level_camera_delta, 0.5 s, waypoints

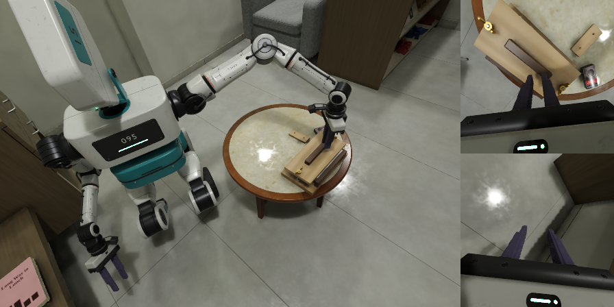R -616 1042 216, 24 82 -52, -15 -50 -85, 50. L 296 813 678, -1 100 0, -5 0 100, 20. Base. Camera 1364, -11 77 63, 99 14 0

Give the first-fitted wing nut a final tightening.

L522500530501401498500 B500500500
